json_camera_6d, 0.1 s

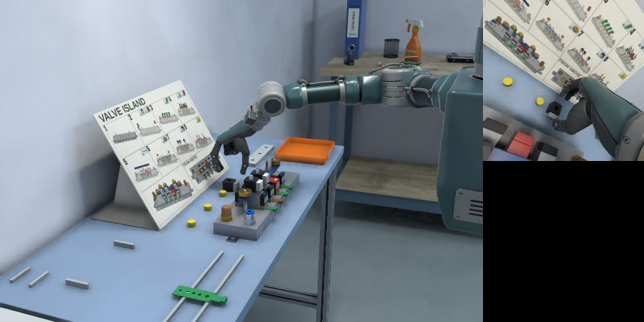R -28 19 1388, 0 94 34, -93 -12 34, 52, tips 15 14 124, 24 80 125, 6 80 125, -10 41 63, -22 39 58. Base. Camera 556, -1 -94 -34
{"arm": {"position": [-0.028, 0.019, 1.388], "rotation": [-0.363, 0.316, -0.877, -0.932, -0.122, 0.342], "gripper": 0.052, "thumb": [0.015, 0.014, 0.124], "index": [0.024, 0.080, 0.125], "middle": [0.006, 0.080, 0.125], "ring": [-0.010, 0.041, 0.063], "little": [-0.022, 0.039, 0.058]}, "base": [0.000, 0.000, 0.000]}

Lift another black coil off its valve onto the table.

{"arm": {"position": [-0.011, -0.012, 1.346], "rotation": [-0.362, 0.315, -0.877, -0.932, -0.120, 0.342], "gripper": 0.052, "thumb": [0.015, 0.014, 0.124], "index": [0.024, 0.080, 0.125], "middle": [0.006, 0.080, 0.125], "ring": [-0.010, 0.041, 0.064], "little": [-0.022, 0.039, 0.060]}, "base": [0.000, 0.000, 0.000]}
